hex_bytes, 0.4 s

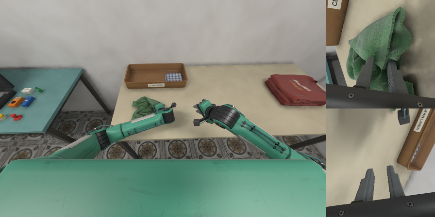R 192 505 352, -22 71 67, -55 -66 51, 22. L -61 653 456, -42 61 67, 32 79 -52, 25. Base. Head 0 55. Camera 1485, 0 82 57, 100 0 0

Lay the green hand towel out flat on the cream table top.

800800800800800800CBD8047F8800800800800DAB800800800800800
